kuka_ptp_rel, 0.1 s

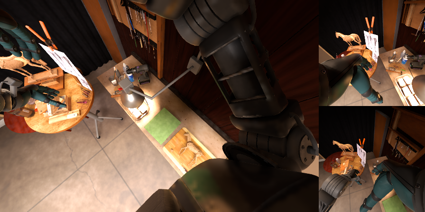R joints 116 7 -75 76 -93 98 -66, 518 105 674, -2 52 -86, 80 -50 -32, 96, tips 15 -12 123, 21 106 124, 4 106 125, -13 107 122. L joints 86 45 -79 89 76 -69 58, 642 172 412, -14 -33 -93, -98 -10 18, 88, tips 15 5 124, 21 -98 125, 4 -99 125, -12 -99 122. Torso joints 740. Base. Camera 202 -36 838, 27 -24 -93, -65 -76 0

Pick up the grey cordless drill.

L: GRIP(88.5)
SET_base({forward 13.7, left 1.5, turn_left -2.39})
